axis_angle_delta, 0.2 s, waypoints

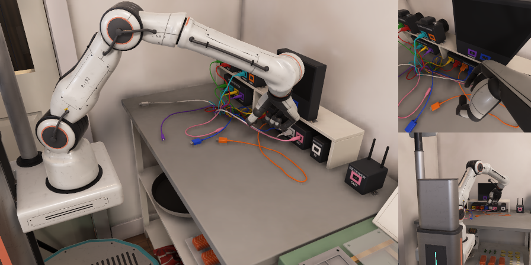R 647 -125 952, -31 42 -85, 95 21 -24, 14, tips 25 42 155, 25 92 156, 9 62 105, -14 57 94, -30 55 85. Base. Camera 55 -946 1504, 36 78 -51, 91 -42 -1

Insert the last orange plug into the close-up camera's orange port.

position: -1.1 1.1 -0.5; rotation: 0.19 -0.19 0.96 13.0; gripper: 1.5; thumb: 0.0 0.0 0.0; index: 0.0 0.0 0.0; middle: 0.0 0.0 0.0; ring: 0.0 0.0 -0.1; little: 0.0 0.1 -0.1
base: 0.0 0.0 0.0
